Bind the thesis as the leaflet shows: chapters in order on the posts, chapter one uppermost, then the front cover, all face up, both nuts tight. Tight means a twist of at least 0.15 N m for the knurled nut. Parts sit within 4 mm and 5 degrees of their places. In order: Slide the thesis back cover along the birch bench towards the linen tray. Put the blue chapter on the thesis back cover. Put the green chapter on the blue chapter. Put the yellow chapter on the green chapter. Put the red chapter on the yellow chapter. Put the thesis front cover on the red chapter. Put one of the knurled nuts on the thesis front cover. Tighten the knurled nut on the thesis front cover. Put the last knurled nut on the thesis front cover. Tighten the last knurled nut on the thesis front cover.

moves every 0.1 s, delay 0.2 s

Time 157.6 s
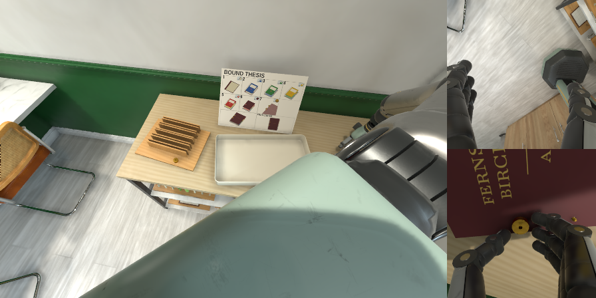C558 R657683363500600500415500447029t500476645i523522647m500522647r477522647e622557317 L334608229500600500585500552126t500576645i523426647m500426647r477426647e398493245 E468558

R499499495500445500500
R500499495500445500500
R500498495501445500500
R501498494501445500500
R502499495500445499500
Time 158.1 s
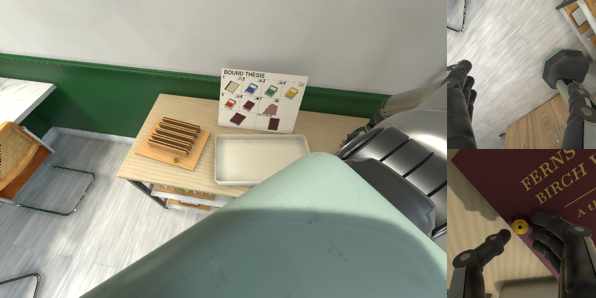C558 R656683361500600500513500401029t500476645i523522647m500522647r477522647e622555317 L334608229500600500585500552126t500576645i523426647m500426647r477426647e398493245 E468558

R502501496500445499500
R503502496500446500500
R504502497500446500500
R503502498501449500500
R502501498501469500500
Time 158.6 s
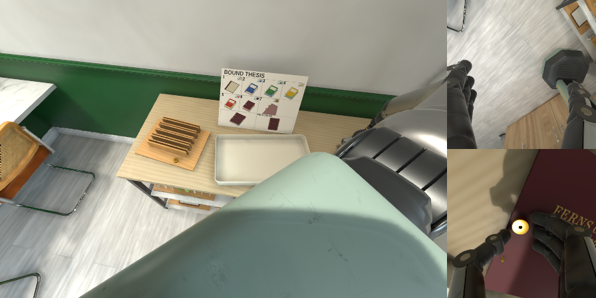C558 R658684360500600500592500462029t500476645i523522647m500522647r477522647e622555317 L334608229500600500585500552126t500576645i523426647m500426647r477426647e398493245 E468558

R501499499500489500500
hold
hold
R498499499500502500500t500501500i500498500m500498500r500498500
R498499498500503500500t500504500i500495500m500495500r500495500
